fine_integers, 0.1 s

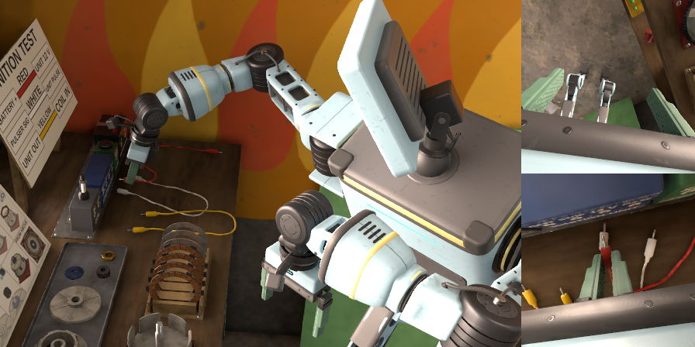R 260 -736 872, 18 -20 -96, -73 -68 0, 11. L 431 -39 1033, 0 0 -100, 0 -100 0, 110. Base. Camera 1122 470 1902, -62 -55 -56, -69 72 7
26013,-73622,87188,27579,-12030,3727,1078,43058,-3882,103348,31415,25,1,11000,0,0,0

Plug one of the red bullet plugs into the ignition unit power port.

26399,-74929,87285,27456,-12118,3812,0,43070,-3879,103354,31416,25,2,11000,6,-5,2
